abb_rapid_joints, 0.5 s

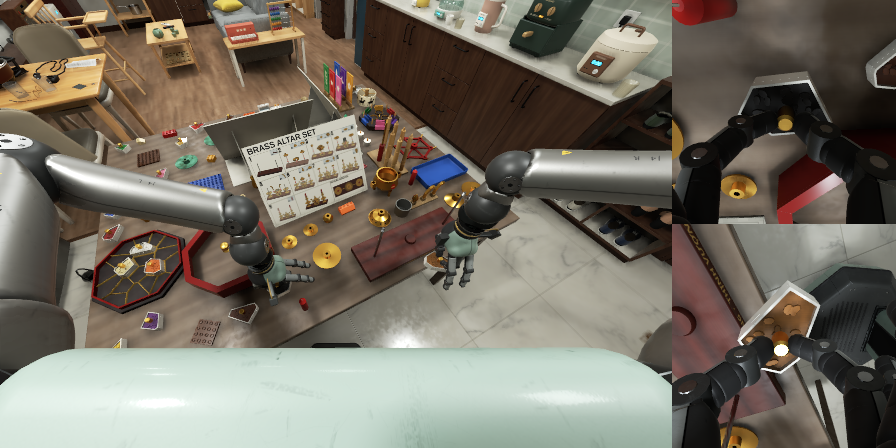R joints 107 59 -126 124 -68 -4 -37, 402 -304 141, -3 -1 -100, -99 -16 3, 8, tips 0 -16 144, 23 77 145, 0 10 147, -23 77 145. L joints 90 40 -120 130 -65 -20 104, 350 171 83, 2 -2 -100, -31 95 -2, 9, tips 0 15 144, 23 -99 132, 0 -11 146, -23 -99 132. Torso joints 789. Base. Head 0 56. Camera 127 -1 724, 56 0 -83, 0 -100 0
T_ROB_R: MoveAbsJ [106.8,58.7,-126.3,124.0,-68.2,-3.7,-37.4], vmax, fine, tool0;
T_ROB_R: g_MoveTo 8.4;
T_ROB_R: Set_thumb [0.0,-16.1,144.2];
T_ROB_R: Set_index [23.0,77.1,144.8];
T_ROB_R: Set_middle [0.0,10.0,146.6];
T_ROB_R: Set_ring [-23.0,77.1,144.8];
T_ROB_L: MoveAbsJ [89.9,39.7,-119.6,129.6,-65.1,-19.6,103.6], vmax, fine, tool0;
T_ROB_L: g_MoveTo 8.9;
T_ROB_L: Set_thumb [0.0,15.2,144.4];
T_ROB_L: Set_index [23.0,-98.8,132.2];
T_ROB_L: Set_middle [0.0,-11.3,146.0];
T_ROB_L: Set_ring [-23.0,-98.8,132.2];
Set_torso [789.1];
Set_base [0.0,0.0,0.0];
Set_head [-0.1,55.7];

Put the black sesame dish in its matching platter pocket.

T_ROB_R: MoveAbsJ [106.6,58.6,-126.4,123.9,-68.0,-3.9,-37.5], vmax, fine, tool0;
T_ROB_R: g_MoveTo 0.0;
T_ROB_R: Set_thumb [0.0,-5.7,140.1];
T_ROB_R: Set_index [23.0,77.2,144.8];
T_ROB_R: Set_middle [0.0,-6.3,139.4];
T_ROB_R: Set_ring [-23.0,77.2,144.8];
T_ROB_L: MoveAbsJ [97.5,37.4,-114.0,125.2,-69.6,-7.1,103.4], vmax, fine, tool0;
T_ROB_L: g_MoveTo 0.0;
T_ROB_L: Set_thumb [0.0,4.3,140.4];
T_ROB_L: Set_index [23.0,-87.0,140.3];
T_ROB_L: Set_middle [0.0,4.1,138.8];
T_ROB_L: Set_ring [-23.0,-87.0,140.3];
Set_torso [791.1];
Set_base [0.0,0.1,0.0];
Set_head [0.0,55.6];
